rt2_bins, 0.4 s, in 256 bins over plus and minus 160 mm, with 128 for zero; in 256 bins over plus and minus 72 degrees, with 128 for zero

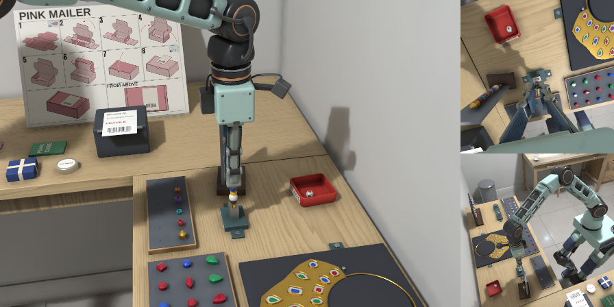R 596 58 110, -1 0 -100, -11 -99 1, 11. Base. Camera 404 -637 594, 22 82 -52, 96 -27 -2

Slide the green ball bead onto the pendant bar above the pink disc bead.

0 128 128 128 128 128 128 214 128 128 128
